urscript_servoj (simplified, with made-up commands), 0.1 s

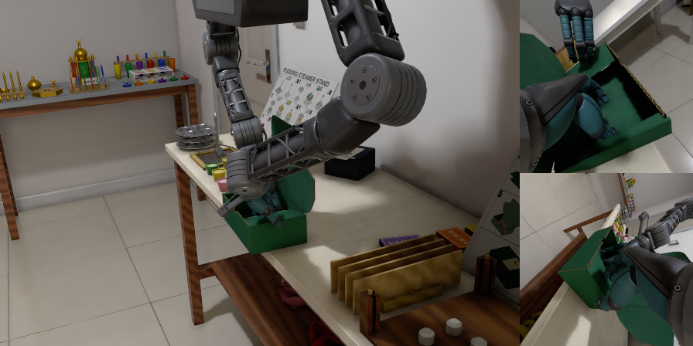R joints -5 50 -110 107 -84 -51 51, -24 -103 883, 57 3 -82, 2 100 5, 45, tips 15 16 124, 21 76 125, 4 77 125, -13 78 121. L joints 8 40 -102 104 -10 -26 14, 5 37 817, 0 0 -100, 4 100 0, 57, tips 15 -10 124, 20 -82 125, 4 -83 125, -13 -85 122. Torso joints 592. Base. Camera -488 -1181 1427, 35 87 -35, 92 -40 -5
right: servoj([-0.0915, 0.8750, -1.9115, 1.8671, -1.4707, -0.8947, 0.8926])
right: rq_move(135)
right: set_thumb([0.015, 0.016, 0.124])
right: set_index([0.021, 0.076, 0.125])
right: set_middle([0.004, 0.077, 0.125])
right: set_ring([-0.013, 0.078, 0.121])
left: servoj([0.1342, 0.7034, -1.7762, 1.8096, -0.1672, -0.4601, 0.2459])
left: rq_move(104)
left: set_thumb([0.015, -0.010, 0.124])
left: set_index([0.020, -0.082, 0.125])
left: set_middle([0.004, -0.083, 0.125])
left: set_ring([-0.013, -0.085, 0.122])
set_torso([0.592])
set_base([0.000, 0.000, 0.0000])

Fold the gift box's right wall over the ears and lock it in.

right: servoj([-0.0931, 0.8107, -1.8766, 1.8166, -1.3291, -0.9381, 0.8140])
right: rq_move(129)
right: set_index([0.022, 0.080, 0.125])
right: set_middle([0.004, 0.078, 0.125])
left: servoj([0.1245, 0.7013, -1.7665, 1.7781, -0.1834, -0.4286, 0.2529])
left: rq_move(97)
left: set_thumb([0.015, -0.010, 0.125])
left: set_index([0.021, -0.083, 0.125])
left: set_middle([0.004, -0.084, 0.125])
set_base([0.000, 0.000, -0.0001])
